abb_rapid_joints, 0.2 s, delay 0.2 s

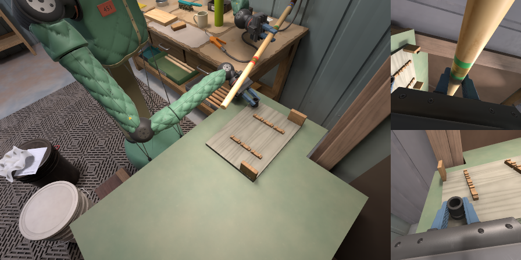R joints 32 7 -66 96 146 89 77, 756 137 59, 89 -24 -39, -26 -97 0, 31. L joints 91 74 -120 124 -60 -34 -133, 734 310 294, 87 -50 0, 0 0 100, 25. Torso joints 757. Camera 909 -563 752, -37 48 -80, 85 51 -9
T_ROB_R: MoveAbsJ [31.8,6.7,-65.9,95.5,145.8,89.0,76.9], vmax, fine, tool0;
T_ROB_R: g_MoveTo 30.6;
T_ROB_L: MoveAbsJ [91.4,73.9,-120.5,124.4,-59.5,-33.8,-132.9], vmax, fine, tool0;
T_ROB_L: g_MoveTo 25.1;
Set_torso [756.9];

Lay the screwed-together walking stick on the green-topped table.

T_ROB_R: MoveAbsJ [31.3,10.0,-65.2,103.7,145.0,88.4,67.4], vmax, fine, tool0;
T_ROB_R: g_MoveTo 0.1;
T_ROB_L: MoveAbsJ [91.6,73.9,-120.6,124.5,-59.2,-33.7,-133.5], vmax, fine, tool0;
T_ROB_L: g_MoveTo 0.2;
